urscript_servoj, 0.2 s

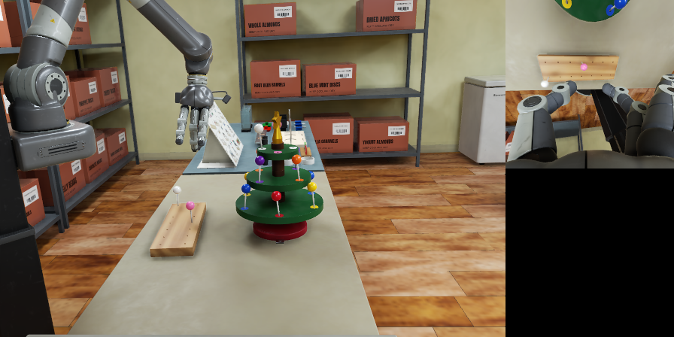R joints -26 28 -46 121 0 57 90, 447 -125 280, -18 -9 -98, -67 -72 19, 46, tips 0 -36 176, 30 122 159, 0 34 178, -30 124 157. Torso joints 859. Base. Camera -308 -1205 580, 65 71 -28, 73 -68 -4
servoj([-0.4619, 0.4815, -0.8011, 2.1084, 0.0000, 1.0002, 1.5639])
rq_move(178)
set_thumb([0.000, -0.036, 0.176])
set_index([0.030, 0.122, 0.159])
set_middle([0.000, 0.034, 0.178])
set_ring([-0.030, 0.124, 0.157])
set_torso([0.859])
set_base([0.000, 0.000, 0.0000])

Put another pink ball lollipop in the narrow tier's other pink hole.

servoj([-0.4479, 0.5800, -0.7832, 2.1805, 0.1989, 0.8646, 1.7309])
set_index([0.030, 0.126, 0.156])
set_middle([0.000, 0.033, 0.178])
set_base([0.000, 0.000, 0.0004])
